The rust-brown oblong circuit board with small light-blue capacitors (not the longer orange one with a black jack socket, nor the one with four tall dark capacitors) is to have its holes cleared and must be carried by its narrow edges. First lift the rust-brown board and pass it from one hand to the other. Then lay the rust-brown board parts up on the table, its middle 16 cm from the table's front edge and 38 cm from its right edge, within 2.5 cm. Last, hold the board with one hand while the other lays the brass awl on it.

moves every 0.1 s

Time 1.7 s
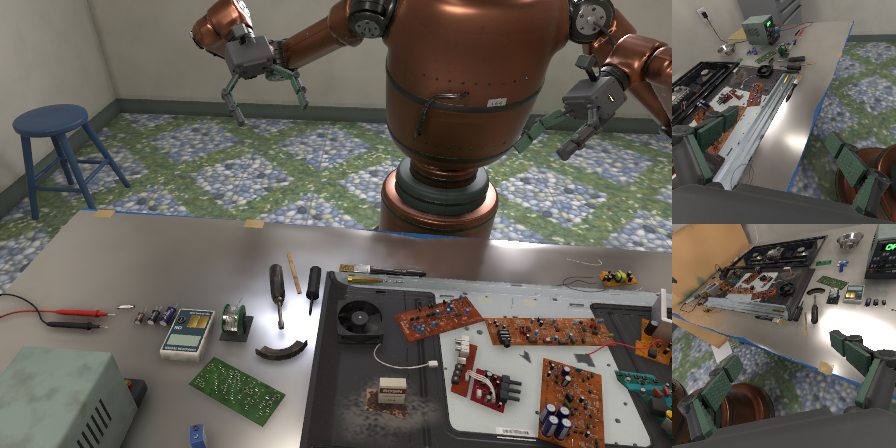C538 R467608486541561432412506453138e457616601 L600614453429559462484539591138e714625503

R500500500500500500460 L500500500500500500460
R501498495500498501460 L496500495501500500460
R502495488500495501460 L489499486503499499460
R503490476501491502460 L479499472505498499460
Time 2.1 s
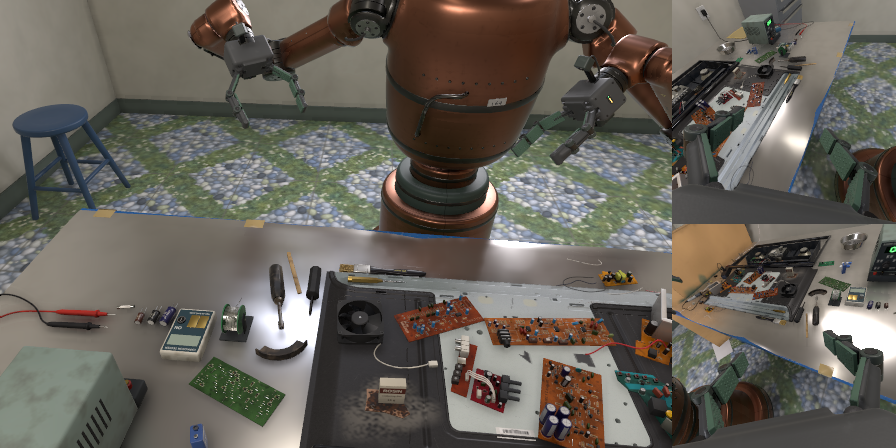C538 R467607483542562434414505449119e455615599 L598614450429560463483537591120e713625500

R504486466502487503460 L470498459508496499460
R506483459502485504463 L464498451510495499460
R507482456502484504500 L461498449510495498500
R506482455501483504500 L461498448510495498500e450490444
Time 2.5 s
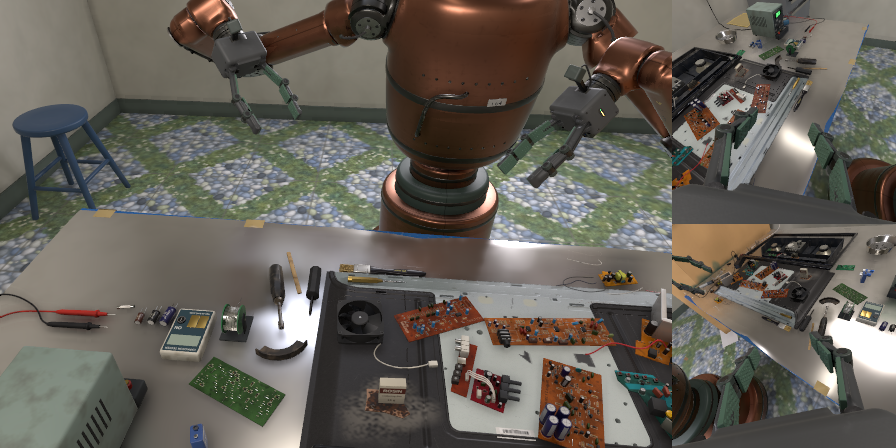C538 R469602469551566444425503434083e441606582 L586613433432565466479527594084e699622479

R506481456501483504500 L461497448510495498500e449489450
R506482456501483504500 L461498448510495498500
R507482456501484505500 L461498448510495498500
R507482456501484505500 L461498448510495499500
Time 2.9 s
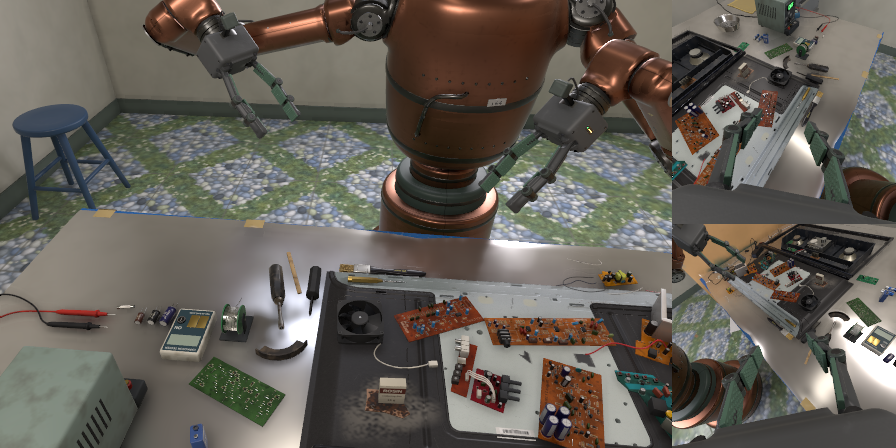C538 R471596453558569458440501420078e431592560 L572613415436571472475515596076e682618462

R506481456501484504500 L461498448510495499500
R506482458501485504500 L463498451509495499500
R505484462500486503500e498455453 L467498455508496499500e455481476
R504486467500488503500e501457459 L471498461507496499500
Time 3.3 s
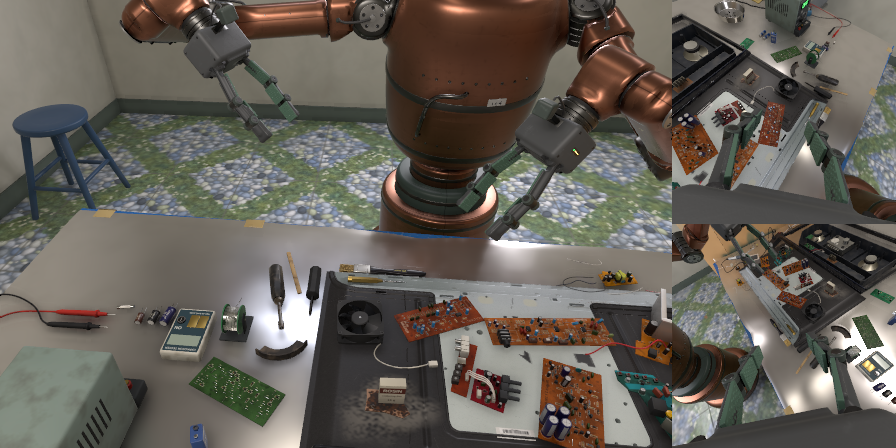C538 R473590438562573471457501410078e428575540 L559612398438576478470504595076e665610451

R503489474500491502500e503472467 L478498469505497500500
R502492481500494502500e504488475 L484499478503497500500
R502495490e502496485 L491499488
L497499495500499500500
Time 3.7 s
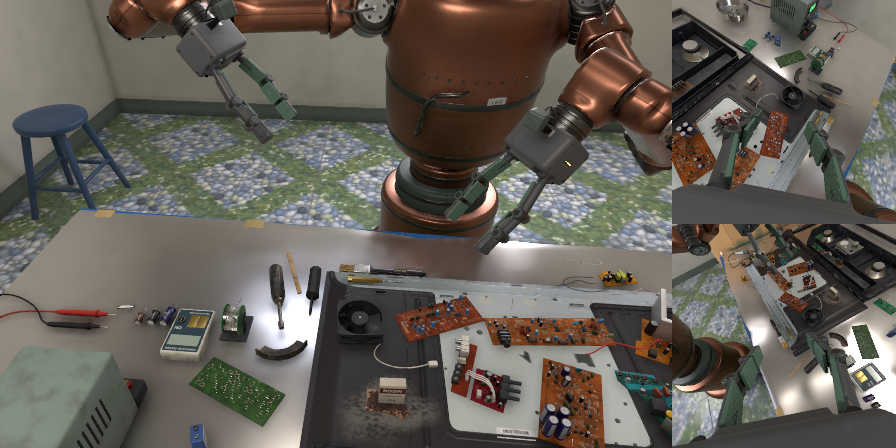C538 R474587432562575476464500407078e429568530 L553611391439577479468500595076e655605447

L500501499
hold
hold
hold
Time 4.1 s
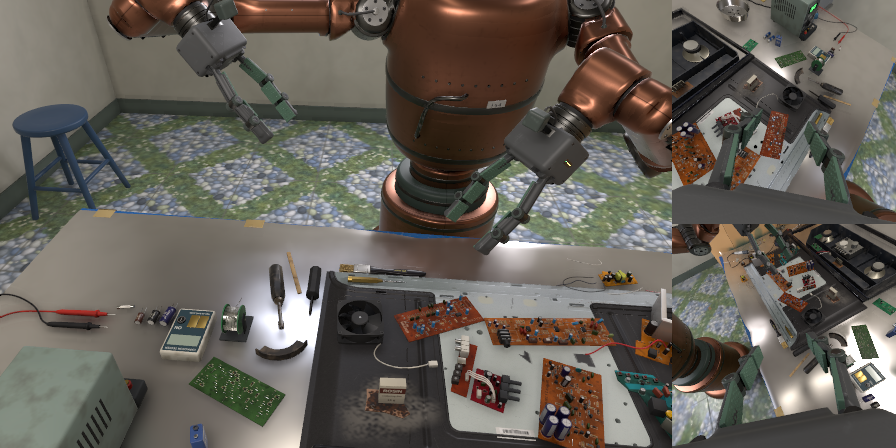C538 R474587432562575476464500407078e429568530 L553611391439577479467500595076e655606446

hold
R501500500 L501501500
L501500500
hold
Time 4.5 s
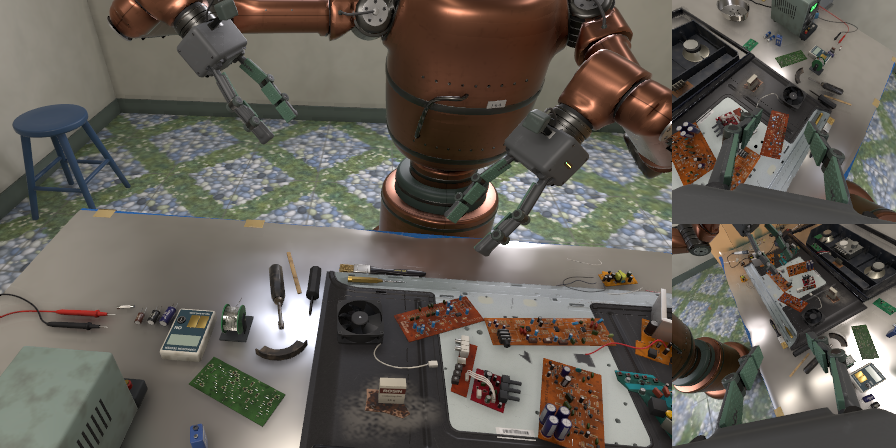C538 R474587432562575476464500407078e429568530 L553612390439577479467500595076e655606446

hold
hold
hold
Le506492500
Le514481497
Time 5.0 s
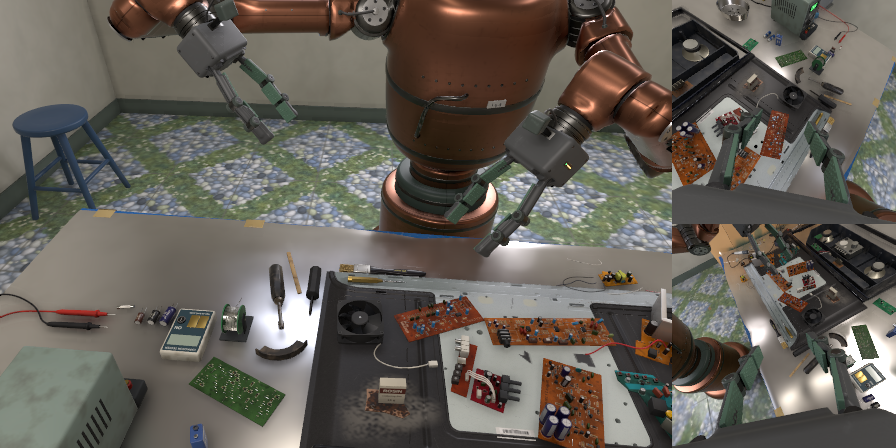C538 R474587432562575476464500407078e429568530 L553612390439577479467500595076e656605446

Le521472495
Le523468493
Le522466493
Le520465494
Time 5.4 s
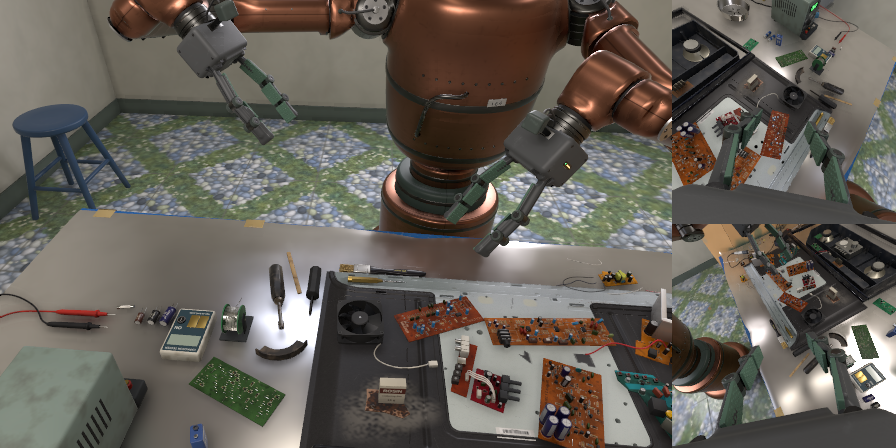C538 R474587432562575476464500407078e429567530 L553612390440577479467500594076e663595444

Le518464495
Le516464496
Le511470497
hold
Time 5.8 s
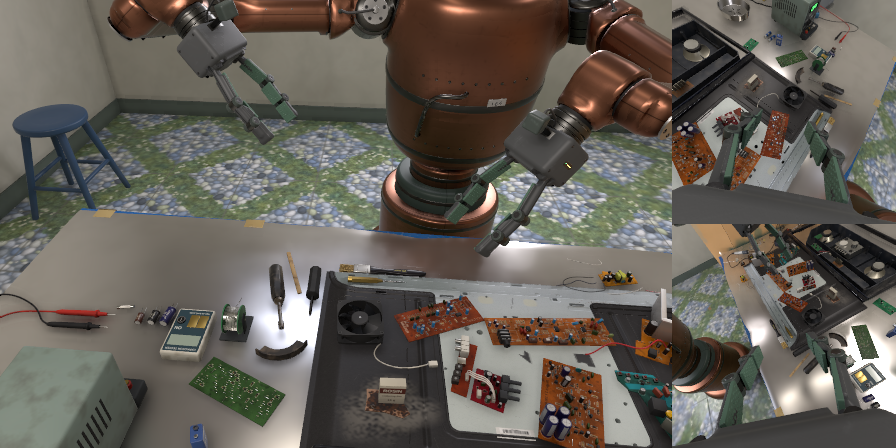C538 R474587432562575476464500407078e429567530 L553612390440577479467500594076e668582442

hold
hold
L500500500
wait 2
R500502500 L500502500
R500508499e500510498 L500508500e501507498
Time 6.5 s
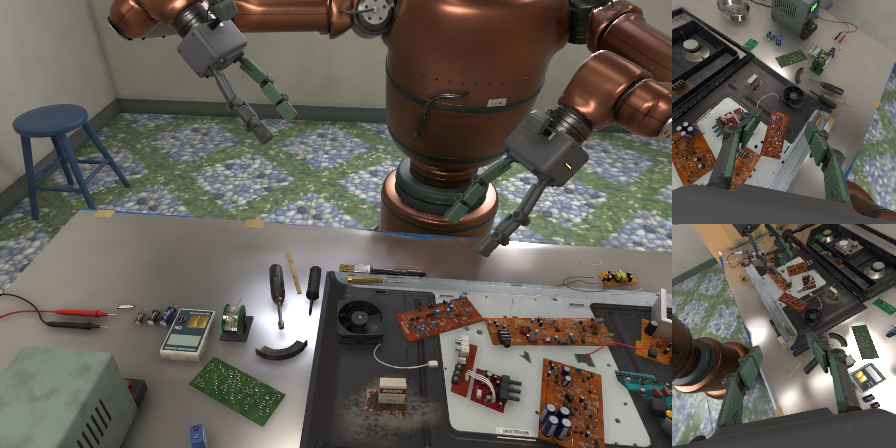C538 R474587432562575476464500407078e429567530 L553612390439577479467500595076e669581442

R500516499e499517498 L500516500501500500500e502515495
R500524499e498524498 L501525499e503524492
R500529499e498526499 L500531499e504530491
R501532499e498528499 L500533500e504532491
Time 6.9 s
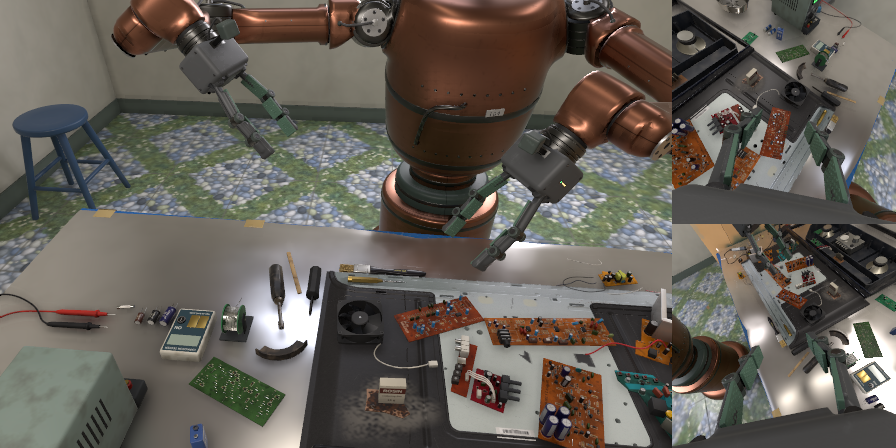C538 R474595431562575476464500407078e429575530 L553620390439577480467499595076e670588440

R501530500e498527499 L500530500e504531491
R500527500e498527498 L500527500e504529491
R500525500501500500500e498527497 L501525500e504528491
R500523500e498527497 L501523501e503527490
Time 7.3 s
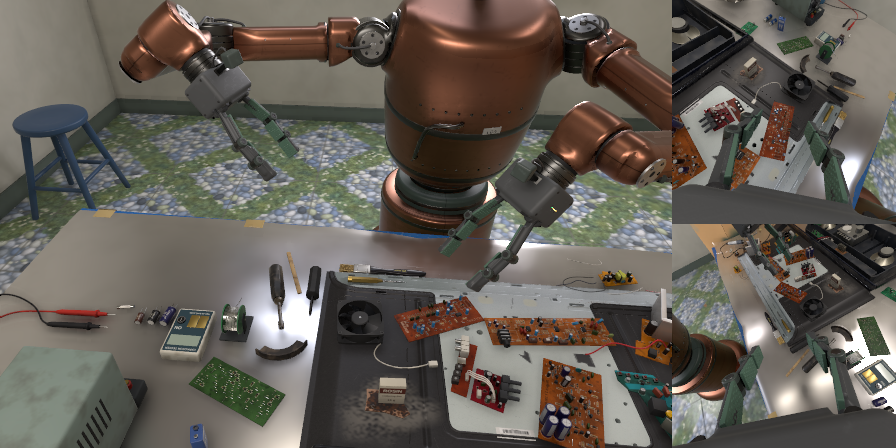C538 R474605431562575476463500407078e428585529 L553631390439577480467499595076e671599437

R501525501e498530497 L501525500e503528490
R501523501e498531496 L500523500e503528489
R501526501e498536496 L500526500e503530489
R500526500e498538495 L500525501e503530489
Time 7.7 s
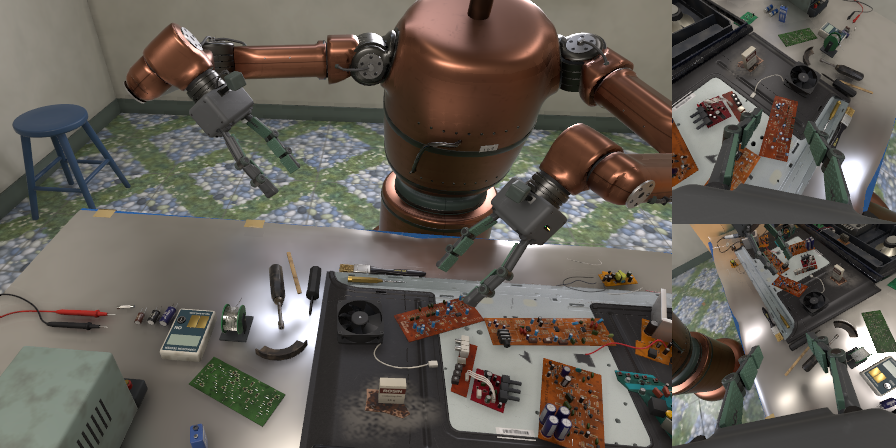C538 R474614431562575476463501407078e427596528 L553640390439577480467499595076e672609433

R500525501e499539494 L500525501e503529489
R500522501e499539494 L500522501e502528489
R500521502499499500500e499538494 L500520501e502528489
R501518502e499537493 L500516501e502526488
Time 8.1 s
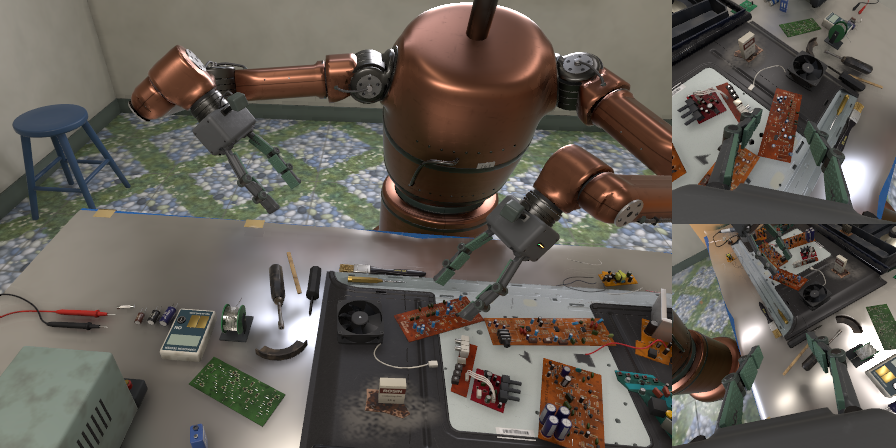C538 R474623431562575476463501407078e427610526 L553648390439577480467499594076e673619430

R501510502e499529494 L500509501e501519491
L500502501499500500500e500510495
hold
R500499501500500500500
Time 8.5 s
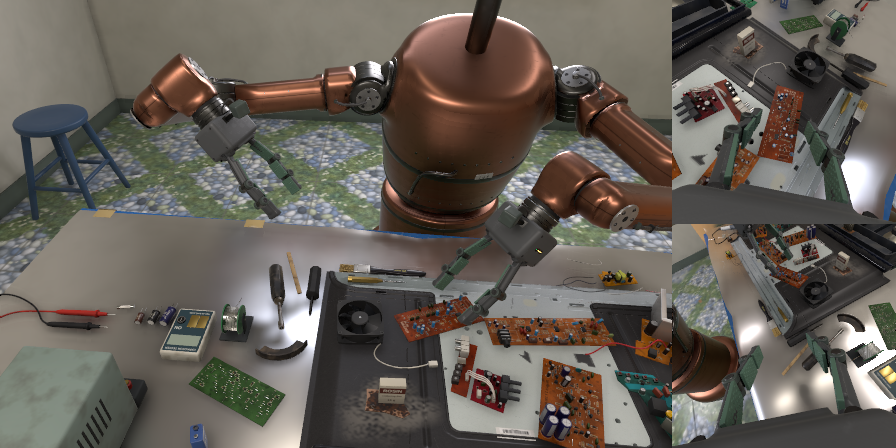C538 R474625432562575476464500407078e427617524 L553650390439577479467500594076e674624427

hold
R500501500 L500502500
hold
L501500501
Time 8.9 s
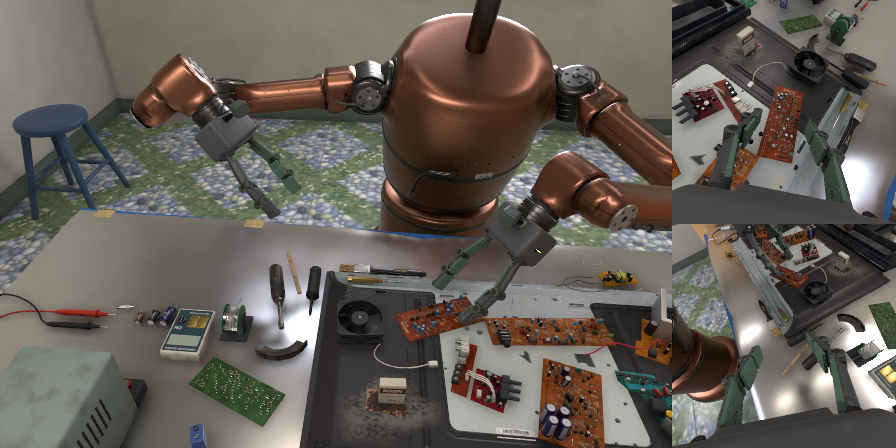C538 R474625432562574476464500407078e427617525 L553650390439577479467500595076e673624427

L500503501
L500505501
L500506501
L500506501
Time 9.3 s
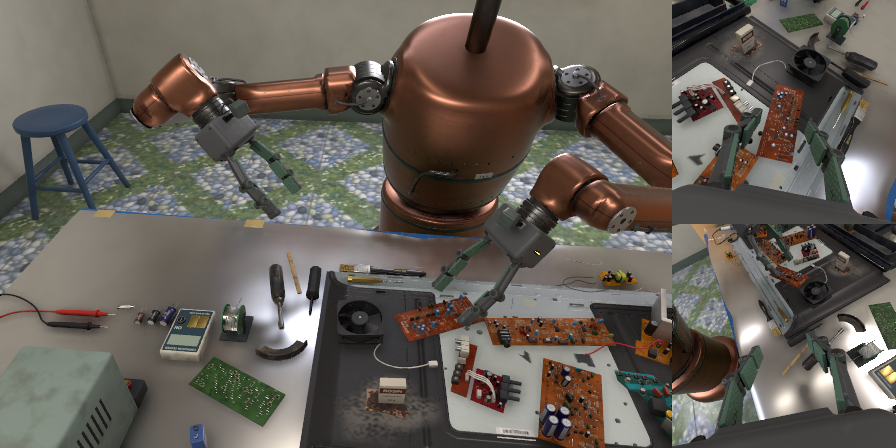C538 R474625432562574476464500407078e427617525 L553652390439577479467500595076e674625427

L500506502
L500506502
L500506501
L500506500
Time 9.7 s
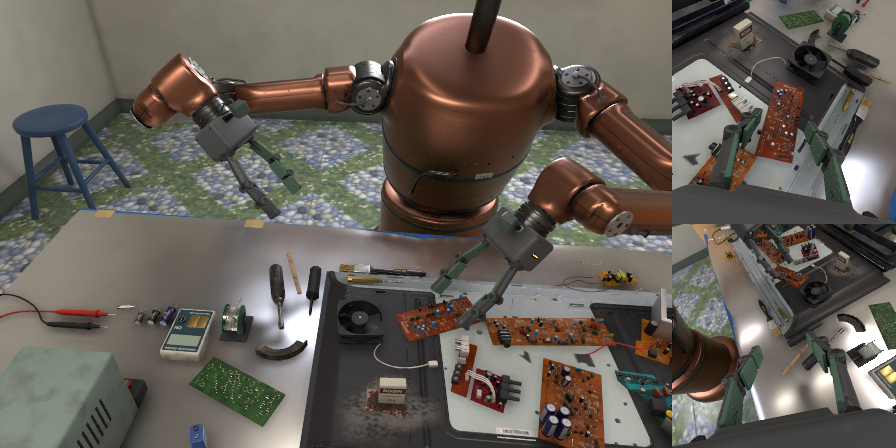C538 R474625432562574476464500407078e427617525 L553654391439577479467500595076e674626428

L500506500
L500506500
L500506500
L500506500
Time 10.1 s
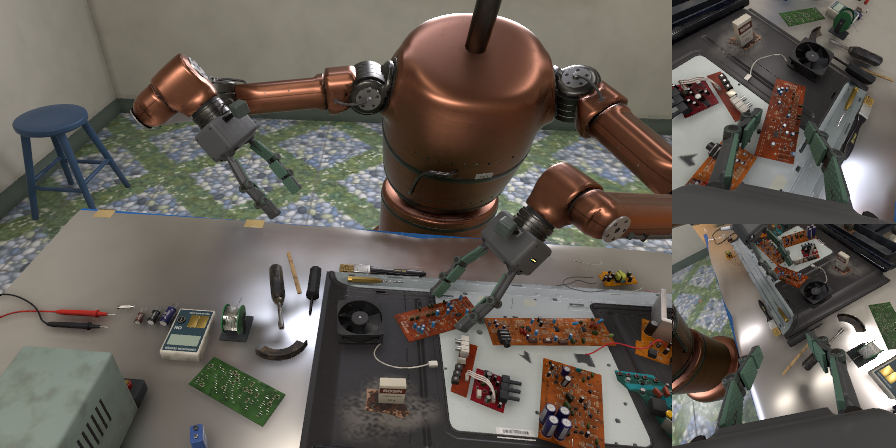C538 R474625432562574476464500407078e427617525 L553656391439577479467500595076e674627428

L501506500
L501505501
L501505501
L500507501
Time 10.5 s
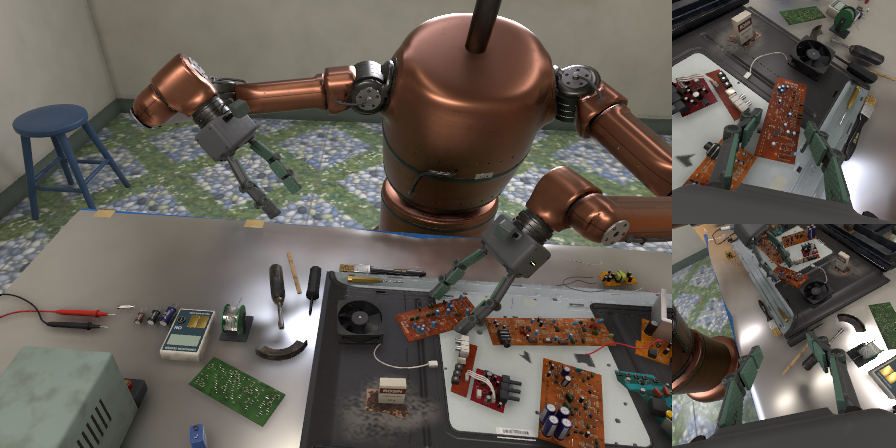C538 R474625432562574476464500407078e427617525 L553657391439576479467500595076e674628428

L500500500
hold
hold
L500500501500500500500
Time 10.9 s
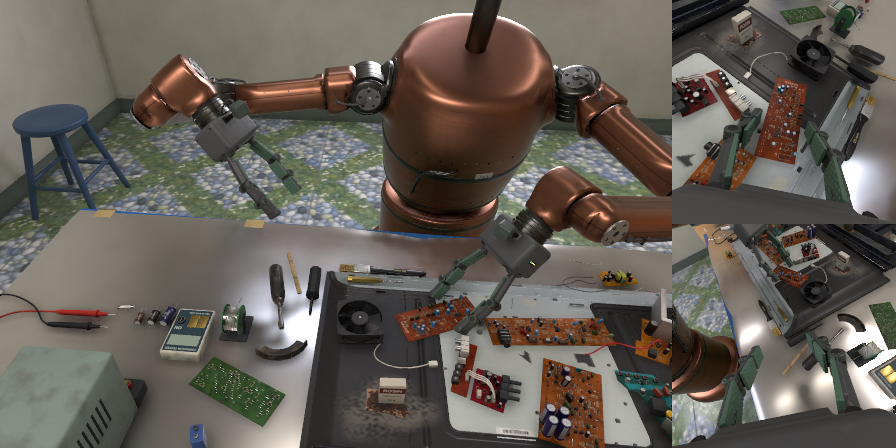C538 R474626432562574476464500407078e427617525 L553657391439577479467500595076e674628428

hold
hold
L501500500500500500490
L501500500500500500490
L501500500500500500479
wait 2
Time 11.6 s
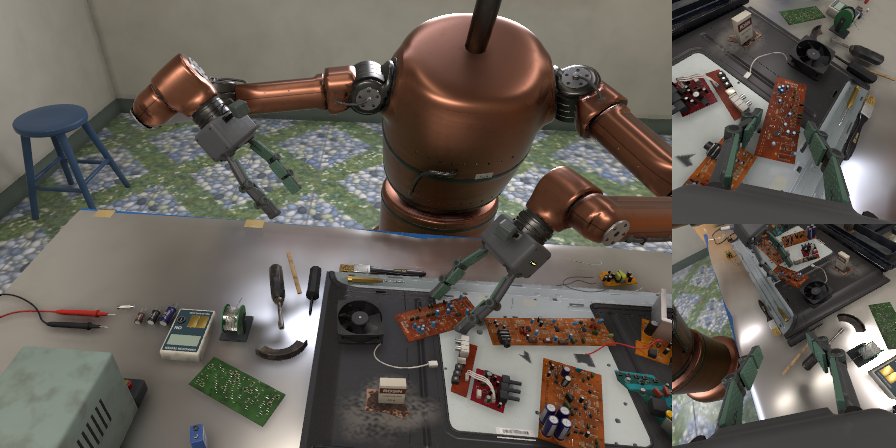C538 R474625432562574476464500407078e427617525 L553657391439576479467500595072e674628428

hold
hold
hold
hold
hold
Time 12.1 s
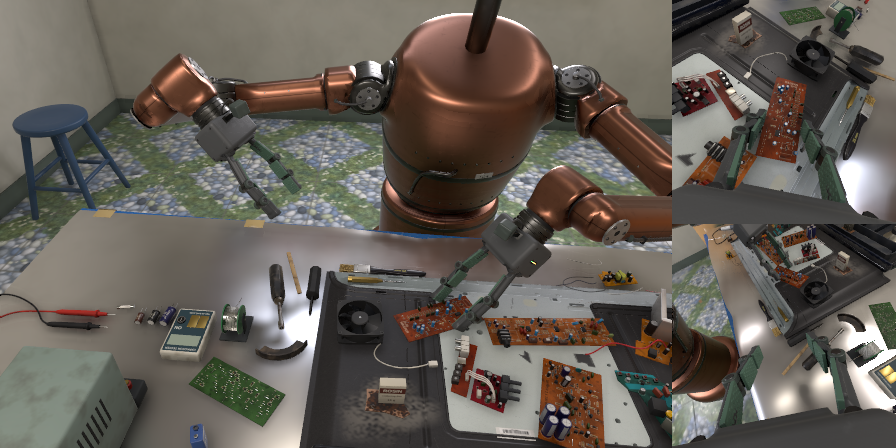C538 R474625432562574476464500407078e427617525 L553657391439576479467500595062e674628428

R503500499500499501500 L500494500500500500504
R508501498500498501500 L498485502500501500500
R516503496500496502500 L492470508500504500500
R523505495501494503500 L485460517500507500500
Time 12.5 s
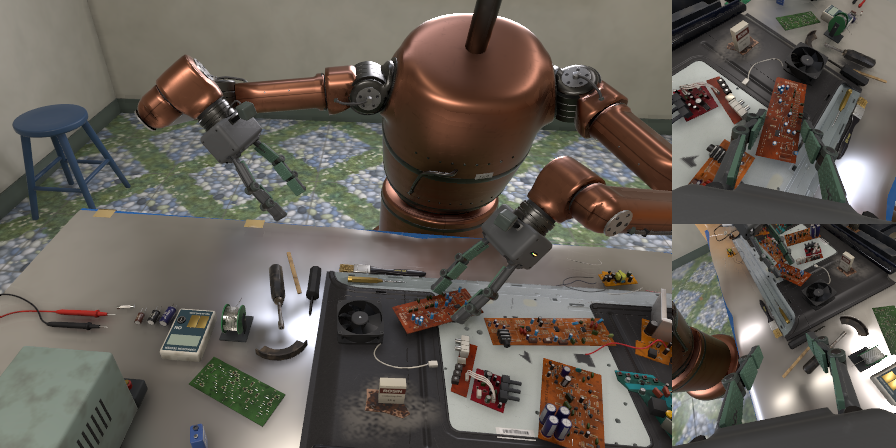C538 R478626431562576478467500406078e427616523 L552651392438576481470500595062e674626428

R530508493501491504500 L475463529500512500500
R534509491501490505500 L466473539500516500500
R537509491501489505500 L460483546500519500500
R536509490501490505500 L458487548500520501500
